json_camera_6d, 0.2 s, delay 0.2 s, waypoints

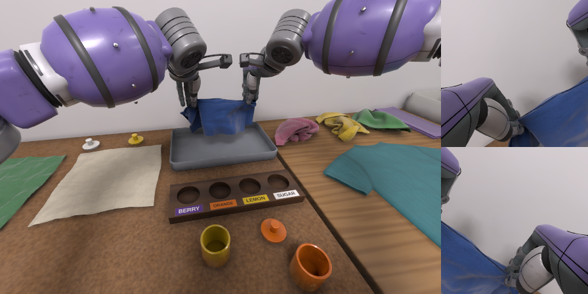R 82 -148 539, -5 65 76, -19 -75 63, 0, tips 16 35 124, 22 48 125, 7 46 123, -12 47 121. L -80 -128 512, -5 65 76, 18 75 -64, 0, tips 17 -41 125, 22 -52 126, 4 -47 125, -13 -47 122. Base. Head -12 35. Camera 365, 0 -81 -58
{"right": {"position": [0.082, -0.148, 0.539], "rotation": [-0.980, 0.114, -0.163, -0.192, -0.751, 0.632], "gripper": 0.000, "thumb": [0.016, 0.035, 0.124], "index": [0.022, 0.048, 0.125], "middle": [0.007, 0.046, 0.123], "ring": [-0.012, 0.047, 0.121]}, "left": {"position": [-0.080, -0.128, 0.512], "rotation": [0.982, -0.110, 0.154, 0.183, 0.749, -0.636], "gripper": 0.000, "thumb": [0.017, -0.041, 0.125], "index": [0.022, -0.052, 0.126], "middle": [0.004, -0.047, 0.125], "ring": [-0.013, -0.047, 0.122]}, "base": [0.000, 0.000, 0.000], "head": [-0.202, 0.619]}

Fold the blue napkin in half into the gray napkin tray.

{"right": {"position": [0.086, -0.154, 0.550], "rotation": [-0.970, 0.140, -0.200, -0.234, -0.768, 0.597], "gripper": 0.000, "thumb": [0.021, 0.072, 0.105], "index": [0.018, 0.025, 0.113], "middle": [0.005, 0.039, 0.119], "ring": [-0.012, 0.047, 0.121]}, "left": {"position": [-0.075, -0.135, 0.523], "rotation": [0.986, -0.096, 0.136, 0.160, 0.764, -0.625], "gripper": 0.000, "thumb": [0.020, -0.080, 0.102], "index": [0.018, -0.026, 0.113], "middle": [0.005, -0.036, 0.118], "ring": [-0.013, -0.048, 0.122]}, "base": [0.000, 0.000, 0.000], "head": [-0.202, 0.619]}
